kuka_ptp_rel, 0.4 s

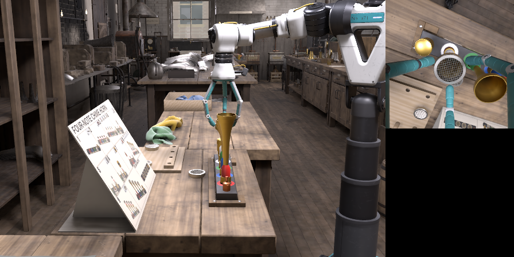R joints 66 68 -71 126 80 -92 22, 467 -309 175, 0 0 -100, 83 56 1, 60, tips 0 -36 199, 32 19 200, -31 18 199. Torso joints 484. Base. Camera 1578 600 471, -71 -67 -22, -69 73 -1

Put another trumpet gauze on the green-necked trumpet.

PTP_REL {A1 0.77, A2 -0.26, A3 0.29, A4 0.07, A5 0.62, A6 -1.19, A7 -0.23}
GRIP(68.1)
SET_thumb({thumb_x 0.0, thumb_y -2.9, thumb_z 0.0})
SET_index({index_x 2.2, index_y 1.0, index_z 0.0})
SET_middle({middle_x -2.9, middle_y 1.3, middle_z 0.0})
